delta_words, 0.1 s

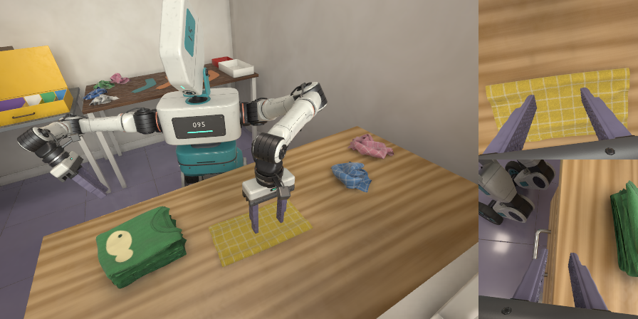R -530 562 614, 47 88 -1, 37 -21 -90, 34. L 50 550 441, 0 100 0, -91 0 -41, 71. Base. Camera 1450, -3 59 81, 100 6 0

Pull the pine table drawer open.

R left 28 down 24 away 18 tipnear 1 tipright 2 L right 0 tipaway 0 B500500500
